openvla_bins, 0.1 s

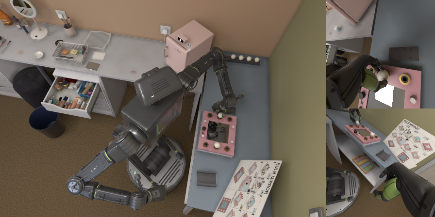R -27 441 1269, -2 24 97, 98 -18 6, 26, tips 15 18 124, 15 75 126, 6 43 74, -10 40 66, -21 39 59. L 384 38 1536, 17 73 66, 43 55 -71, 28, tips 16 -23 124, 24 -66 125, 6 -66 125, -10 -42 56, -22 -42 51. Base. Camera 1441, 0 -49 -87

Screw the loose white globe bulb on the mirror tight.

128 128 128 128 128 128 70 128 128 128 128 128 128 128 128 128 128 128 128 128 128 128 128 128 128 128 125 123 39 128 136 130 129 126 129 128 126 129 128 128 128 128 128 128 128 128 128
